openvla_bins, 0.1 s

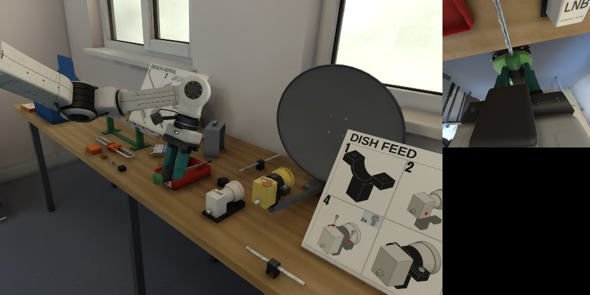R -130 66 873, -28 95 12, 71 29 -64, 33. Base. Camera 526, 2 -92 -39

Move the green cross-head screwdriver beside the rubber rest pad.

128 128 128 128 128 128 1 128 128 128
